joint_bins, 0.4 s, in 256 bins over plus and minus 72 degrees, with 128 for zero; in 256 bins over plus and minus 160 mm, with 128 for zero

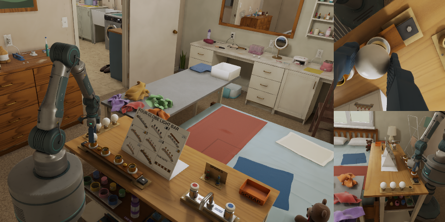R joints -20 22 133 0 25 68, 389 133 905, -1 0 -100, 74 67 0, 53. Torso joints 187. Base. Camera -485 -1060 1863, 72 52 -46, 62 -78 7

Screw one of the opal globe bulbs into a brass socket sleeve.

134 128 129 128 127 211 138 128 128 128 128
